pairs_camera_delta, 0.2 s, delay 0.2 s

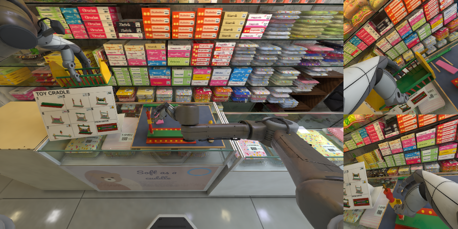R -92 11 613, -75 46 47, 5 -67 74, 33, tips 15 26 134, 26 75 136, 6 75 135, -11 44 71. L -352 -157 455, 0 73 68, 10 68 -73, 50, tips 13 -17 134, 26 -87 135, 7 -81 135, -11 -47 60. Base. Head 0 43. Camera 1479, 0 -73 -68

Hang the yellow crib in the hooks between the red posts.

R: position x=+53 y=-50 z=-42 rotation rx=+0.0 ry=+3.3 rz=-4.0 grip=+1 thumb thumb_x=+0 thumb_y=+0 thumb_z=+0 index index_x=+0 index_y=+0 index_z=+0 middle middle_x=+0 middle_y=+1 middle_z=+0 ring ring_x=+0 ring_y=+0 ring_z=+0 | L: position x=+66 y=-29 z=-18 rotation rx=-0.7 ry=+0.7 rz=+1.1 grip=-14 thumb thumb_x=-2 thumb_y=-14 thumb_z=-2 index index_x=+0 index_y=+10 index_z=-1 middle middle_x=+0 middle_y=+1 middle_z=+0 ring ring_x=+0 ring_y=+0 ring_z=+0 | base forward=+0 left=+0 turn_left=+0.0 | head pan=+0.2 tilt=+0.0
